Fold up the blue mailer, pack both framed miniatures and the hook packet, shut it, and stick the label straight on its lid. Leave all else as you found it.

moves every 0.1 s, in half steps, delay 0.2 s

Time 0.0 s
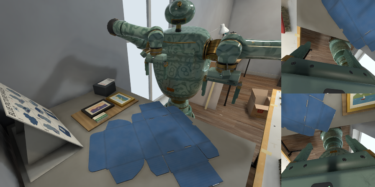C528 R518576436500600500422500563110e461510479 L580584381499600500423499564110e652536386

hold
R500494502e506482506 L500494502
R502480502e516456514 L502478502e500492500
R502462504e521440517 L502462502e500486502
R502450504e523432521 L502452502e500474502
R502452502498500500500e521438517 L500454502498500500500e500468502
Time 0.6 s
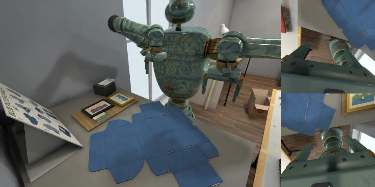C528 R518574436500600500422500563110e463506481 L580582381499600500423499564110e652535386

R500458500e516448514 L500458502e500468504
R500460500e514452512 L500460500e500466504
R500464500e512456510 L500464500e498468502
R500464500e512456508 L500464500e498470502
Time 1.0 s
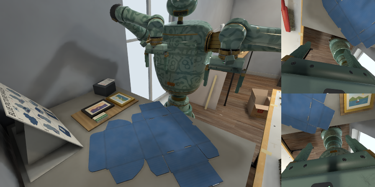C528 R519564436500600499422501563110e467492485 L580571381499600500423500564110e652529387

R498468500e510458506 L500468500e500470502
R498480500502500500500e508468502 L500480500e500476502
Re506486500 L500494500502500500500e498492500
hold
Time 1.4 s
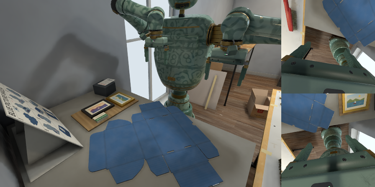C528 R518556436500600499422500563110e469482487 L580563381499600500423499564110e651522387

hold
L500498502
hold
B500501500
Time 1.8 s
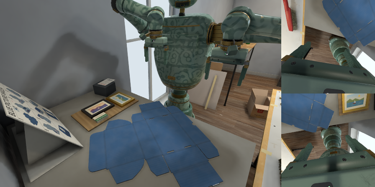C528 R518556436500600500422500563110e470480487 L580563381499600501423499564110e651521387

B499505499
B497512498
B495519497
B494524496
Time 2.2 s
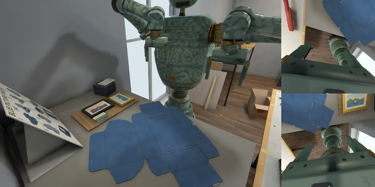C528 R519556436500600500422500563110e471480486 L580563380499600501423499564110e652521387

B493529495
B492534493
B491538493
B490541493
